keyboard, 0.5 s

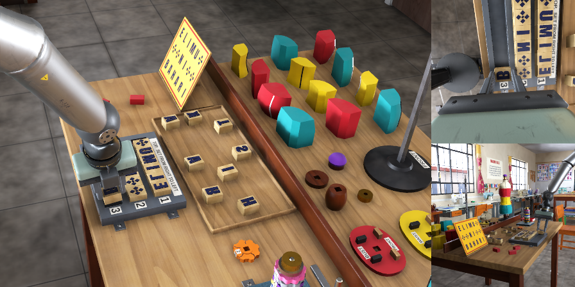R -170 811 865, 0 96 28, 93 -10 34, 35. Base. Camera 1643, 3 62 78, 100 -5 0

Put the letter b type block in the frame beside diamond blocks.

> d3 f13 s3 k2 j5 x9
